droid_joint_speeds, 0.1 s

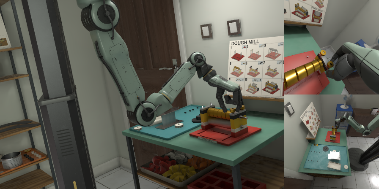R joints -18 9 114 -29 -98 44, 582 76 909, 1 1 -100, 81 -59 0, 19, tips 20 31 148, 20 83 150, 8 53 87, -13 48 79. Torso joints 666. Base. Camera -1 -1158 1300, 16 97 -20, 97 -19 -16

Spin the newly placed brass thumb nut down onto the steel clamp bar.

[-0.15, -0.16, 0.21, 0.00, -0.08, -0.05, 0.84, 0.000, 0.000, 0.000, 0.000, 0.000, 0.000, 0.000, 0.000, 0.000, 0.000, -0.003, 0.011, 0.000, 0.000, 0.000, 0.00]
